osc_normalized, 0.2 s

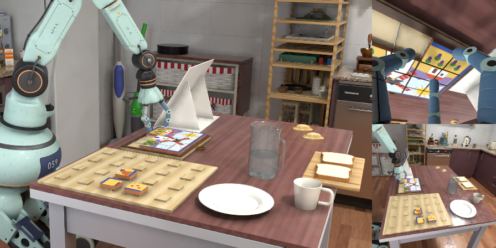R 349 209 55, 15 8 -99, 19 98 11, 65, tips 0 -40 146, 35 20 146, -35 21 146. Base. Camera 852 -1445 527, -22 94 -26, 97 23 4

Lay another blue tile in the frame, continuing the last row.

[0.023, -0.218, 0.100, -0.002, 0.024, -0.036, 0.08, 0.000, 0.000, 0.000, 0.000, 0.000, 0.000, 0.000, 0.000, 0.000, 0.000, 0.000, 0.000]
